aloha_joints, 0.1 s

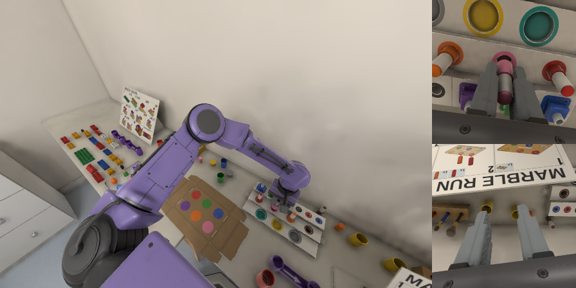R joints 170 -19 -29 112 48 -83 -22, 417 -339 319, 0 1 -100, -18 98 1, 33. L joints 114 4 48 87 -40 -65 79, 494 1 66, 0 0 -100, 3 100 0, 19. Torso joints 714. Base. Head 35 42. Camera 119 48 657, 61 43 -67, 57 -82 0
[1.993, 0.071, 0.840, 1.513, -0.695, -1.138, 1.378, 0.20, 2.960, -0.339, -0.499, 1.949, 0.834, -1.449, -0.386, 0.35, 0.714, 0.000, 0.000, 0.000, 0.610, 0.732]

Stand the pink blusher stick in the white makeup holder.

[1.964, 0.056, 0.822, 1.499, -0.718, -1.106, 1.372, 0.00, 2.960, -0.339, -0.499, 1.949, 0.833, -1.449, -0.386, 0.35, 0.714, 0.000, 0.000, 0.000, 0.607, 0.732]
